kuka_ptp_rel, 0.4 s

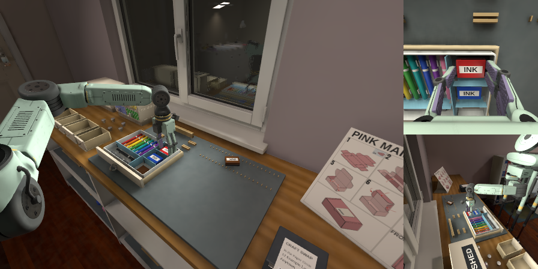R joints -62 104 95 100 77 83 -36, 726 108 64, -1 0 -100, 0 -100 0, 63. Torso joints 584. Base. Camera 290 -427 563, 67 51 -54, 61 -79 0

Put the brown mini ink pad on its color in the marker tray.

PTP_REL {A1 -0.14, A2 0.88, A3 -1.04, A4 -0.33, A5 -1.08, A6 0.95, A7 0.31}
GRIP(63.2)
